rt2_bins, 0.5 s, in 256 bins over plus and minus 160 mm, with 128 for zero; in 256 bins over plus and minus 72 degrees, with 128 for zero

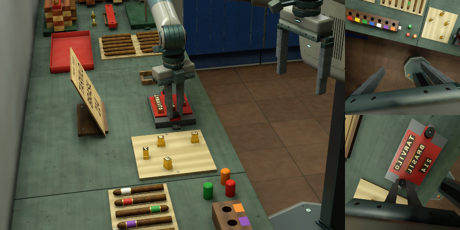R 538 -225 44, 0 0 -100, -100 5 0, 25. L 460 249 325, 0 0 -100, 0 -100 0, 128. Base. Camera 1361 1184 921, -44 -76 -48, -86 51 -3

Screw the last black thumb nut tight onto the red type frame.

0 128 128 128 128 128 128 185 128 128 128 128 128 128 0 128 128 128
